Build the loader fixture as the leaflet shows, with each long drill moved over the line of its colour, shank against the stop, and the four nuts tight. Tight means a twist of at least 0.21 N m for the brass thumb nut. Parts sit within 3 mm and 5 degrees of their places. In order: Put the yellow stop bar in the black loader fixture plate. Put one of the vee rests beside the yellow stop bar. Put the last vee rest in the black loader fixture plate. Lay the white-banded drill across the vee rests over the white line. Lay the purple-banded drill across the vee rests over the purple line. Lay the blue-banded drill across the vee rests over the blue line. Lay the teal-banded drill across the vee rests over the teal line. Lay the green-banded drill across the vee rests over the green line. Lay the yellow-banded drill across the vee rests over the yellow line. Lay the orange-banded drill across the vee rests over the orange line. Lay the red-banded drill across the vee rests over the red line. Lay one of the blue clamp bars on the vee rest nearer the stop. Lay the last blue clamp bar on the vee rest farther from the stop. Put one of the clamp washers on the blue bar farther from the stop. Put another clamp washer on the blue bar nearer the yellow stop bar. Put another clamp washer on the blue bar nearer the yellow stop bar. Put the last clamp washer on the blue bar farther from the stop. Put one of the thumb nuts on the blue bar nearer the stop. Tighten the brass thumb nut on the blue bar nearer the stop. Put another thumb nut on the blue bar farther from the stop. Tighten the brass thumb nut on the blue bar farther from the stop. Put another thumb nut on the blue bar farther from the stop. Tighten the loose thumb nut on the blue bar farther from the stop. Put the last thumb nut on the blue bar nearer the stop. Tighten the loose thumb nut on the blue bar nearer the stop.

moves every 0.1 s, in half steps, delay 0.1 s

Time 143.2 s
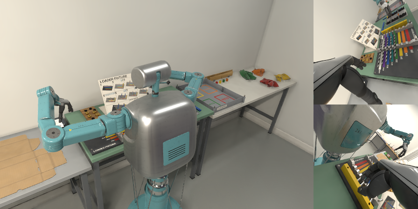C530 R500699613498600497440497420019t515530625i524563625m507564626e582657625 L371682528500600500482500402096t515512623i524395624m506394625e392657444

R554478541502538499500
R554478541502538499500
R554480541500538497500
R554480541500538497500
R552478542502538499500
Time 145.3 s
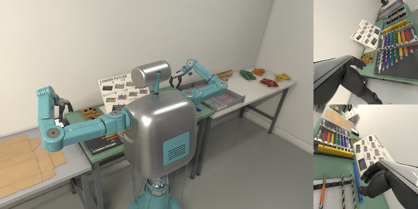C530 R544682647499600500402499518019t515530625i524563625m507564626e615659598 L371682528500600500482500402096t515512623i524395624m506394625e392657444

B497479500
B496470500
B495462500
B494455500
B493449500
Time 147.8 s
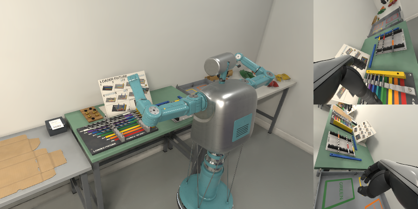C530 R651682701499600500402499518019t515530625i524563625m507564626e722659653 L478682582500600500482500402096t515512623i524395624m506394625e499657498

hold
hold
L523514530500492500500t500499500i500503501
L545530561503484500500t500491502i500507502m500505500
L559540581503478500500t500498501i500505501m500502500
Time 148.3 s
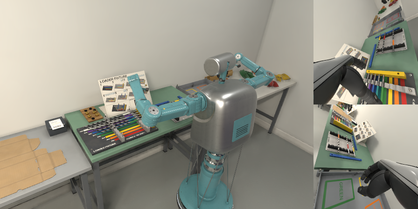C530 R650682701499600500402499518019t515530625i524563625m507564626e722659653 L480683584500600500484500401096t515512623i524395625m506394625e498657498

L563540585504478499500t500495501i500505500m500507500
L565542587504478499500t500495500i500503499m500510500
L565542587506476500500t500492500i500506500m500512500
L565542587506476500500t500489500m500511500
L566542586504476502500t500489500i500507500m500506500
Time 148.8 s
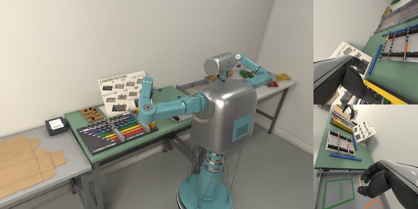C530 R650682701500600500402500518019t515530625i524563625m507564626e722659653 L496694606500600502504502400083t515502625i524404625m506405625e492660510

L566542586503476500500t500494500i500511500m500505500e472526606
L565540587504476499500t500494500i500511500m500507500
L565540587506478500500i500510500m500505500
L565542587504478502500t500494500m500507500
L563542585504476502500t500490500i500505500
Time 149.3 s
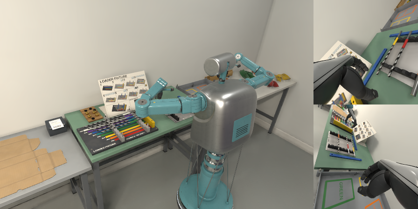C530 R650682701500600500402500518019t515530625i524563625m507564626e722659653 L513704629499600505525505403059t515491625i524418626m506416625e486668538

L565540587504476502500t500489500i500507500m500507500
L566542586504476502500t500490500i500505500m500511500
L565542584504478502500t500490500i500507500m500512500e548530617
L562540581504478502500t500491500i500506500m500511500e556526608
L557538578504478502500t500495500i500508500m500505500e561524595
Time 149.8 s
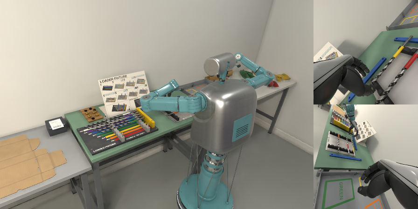C530 R650682701500600500402500518019t515530625i524563625m507564626e722659653 L530715651496600507544508411035t515478625i524427626m506429625e494678571

L549534566501482502500t500496500m500505500
L540528553501486502500t500496500i500506500m500504500
L523516530t500492498i499504499m500504499
Lt501480493i499510497m500510496
Lt500497499i500502499m500502499
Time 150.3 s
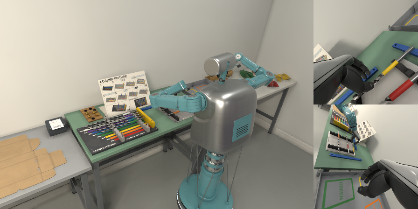C530 R651682701500600500402500518019t515530625i524563625m507564626e722659653 L541723667494599508556510418018t516470624i524436625m506437625e507683589

Lt501492498i500505499m500505499
Lt499510503i501496501m500495502
L498508501500498500500i500497501
L497520500
L500528500i500499501
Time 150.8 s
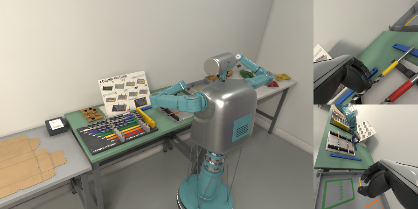C530 R651682701499600500402499518019t515530625i524563625m507564626e722659653 L541723667494599509557511418011t515465623i524439624m506439625e507683589

L500528500t500501501
L500524500
L500520500
L500514500
L500506500
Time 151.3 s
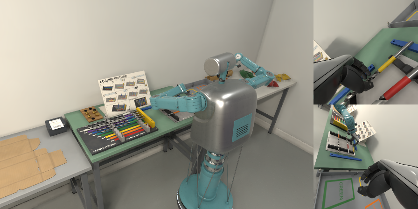C530 R651682701499600500402499518019t515530625i524563625m507564626e722659653 L541730667494599509557511419016t515469625i524438625m506438625e508687588

hold
Lt500497500i500503500m500502500
Lt500494500i500505500m500504500
Li500505500
Lt500495500m500504500
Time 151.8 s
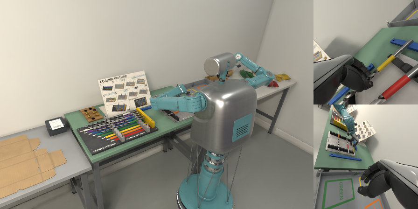C530 R651682701499600500402499518019t515530625i524563625m507564626e722659653 L541731667494599509557511419010t515465625i524440626m506440625e508687588

Lt500496499i500503499m500501500
Lt501489496i499506498m500504498
Lt502482493i498510496m500507496
Lt502481492i498510496m500508496
Lt502481493i498511496m500509496
Lt502481493m499509496
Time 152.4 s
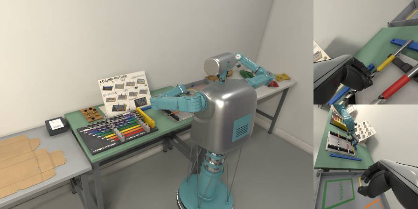C530 R650682701499600500402499518019t515530625i524563625m507564626e722659653 L541731667494599508557511419006t515463624i524442626m506441625e508687588

hold
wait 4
L500496500
hold
hold
hold
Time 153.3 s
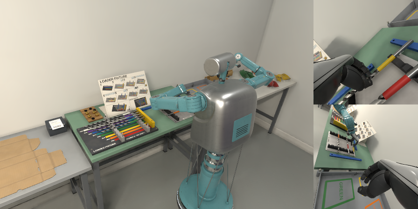C530 R650682701499600500402499518019t515530625i524563625m507564626e722659653 L541730667494599509557511419006t515463624i524442626m506441625e508687588

L499480498
L496462495e490476501
L479452476
L458454452
L440460433503500500500
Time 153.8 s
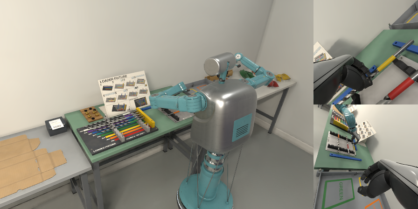C530 R651682701499600500402499518019t515530625i524563625m507564626e722659653 L539724665494599509557511419006t515463624i524442625m506441625e506684587

L432466421
L429468418501500502500e444476405
L429470418e451472400
L428472417501500502500e458474391
L427478415e467474383
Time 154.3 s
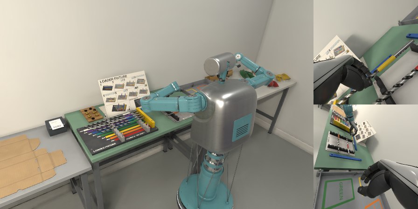C530 R650682701499600500402499518019t515530625i524563625m507564626e722659652 L522715645493599511557513419006t515463624i524442625m506441625e491679565

L425486417501500502500e478470379
L427492415
L427496415501500502500
L427498415
L427498415501500502500
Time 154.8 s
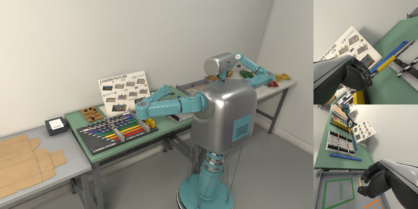C530 R650682701499600500402499518019t515530625i524563625m507564626e722659653 L503712624492599512556515419006t515463624i524442625m506441625e486671532

L427498415501500502500
L427498415501500502500
L427500415501500502500
L425500414501500502500
L427498415501500502500
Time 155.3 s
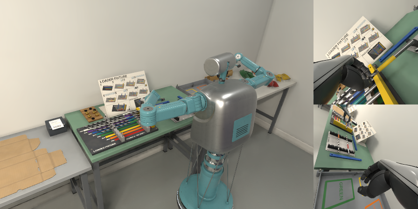C530 R650682701499600500402499518019t515530625i524563625m507564626e722659653 L484712601491599514556517419006t515463624i524442625m506441625e496660502

L425498417503500500500e551466440
L425498417504498502500e548470451
L428498417e541470462
L432502419501500502500e532470475
L441506432e521480485
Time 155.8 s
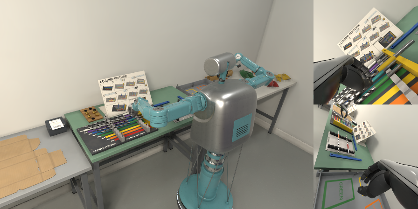C530 R650682701499600500402499518019t515530625i524563625m507564626e722659653 L464712579490598516556519420006t515463624i524442625m506441625e509651487

L454514450500500503500e510490494
L475520471
L492524488
L500514500
hold
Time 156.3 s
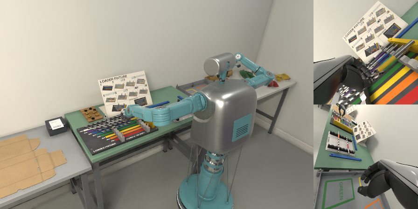C530 R650682701499600500402499518019t515530625i524563625m507564626e722659653 L455716568488598517556520420006t515463624i524442625m506441625e511648485

L500500500
hold
hold
hold
L503518503
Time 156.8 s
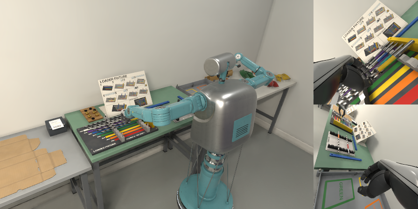C530 R650682701499600500402499518019t515530625i524563625m507564626e722659653 L454717568488598517556520420006t515463624i524442625m506441625e511648485

L505536506502498499500
L507544505
L507538505500498500500t503481493i497511496
L508528506
L508518506
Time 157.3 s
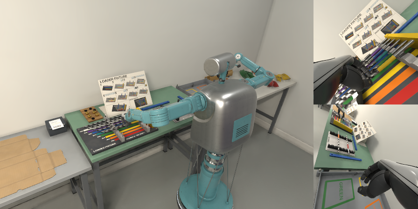C530 R650682701500600500402499518019t515530625i524563625m507564626e722659653 L456725569489598517557520420006t515463624i524442625m506441625e508651487

L510510505
L508502503
L505500503
hold
L501500502
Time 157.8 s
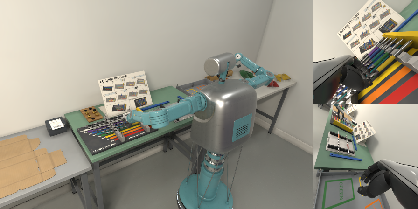C530 R650682701499600500402499518019t515530625i524563625m507564626e722659653 L457728570488598517557520420006t515463624i523442625m506442625e508653487

hold
hold
Lt501490497i499506498m500504498
Lt501500500i500501500m500501500
Lt500501500i500499500m500499500
Lt500501500i500498500m500498500
L500502500t500501500i500498500m500497500
Lt500501500i500498500
Lm500497500
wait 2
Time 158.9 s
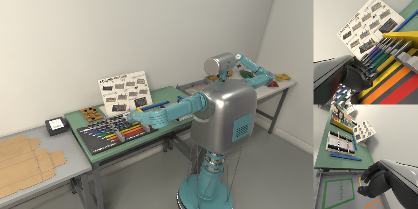C530 R651682701499600500402499518019t515530625i524563625m507564626e722659653 L457728571488598517557520420012t515466625i523439626m506440624e508653487

Lm500497501
L501490502m500496502
L504468505500504500500
L515458511500514500500t500501500m500499501
L531466518499526498500m500503500
